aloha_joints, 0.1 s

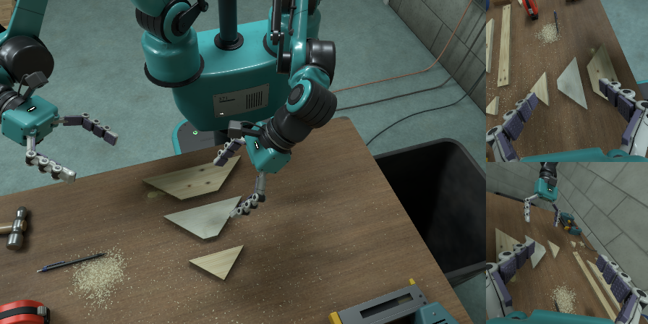R joints 56 21 136 72 104 64, 448 -372 240, 63 71 -30, 77 -54 34, 116. L joints -20 26 130 36 78 106, 511 -153 129, 0 -61 -79, -100 -1 0, 116. Torso joints 18. Camera 907 -233 803, -55 16 -82, 28 96 0
[-0.348, 0.461, 2.267, 0.632, 1.354, 1.854, 1.00, 0.973, 0.367, 2.374, 1.252, 1.808, 1.124, 1.00, 0.018]

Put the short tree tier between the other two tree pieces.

done
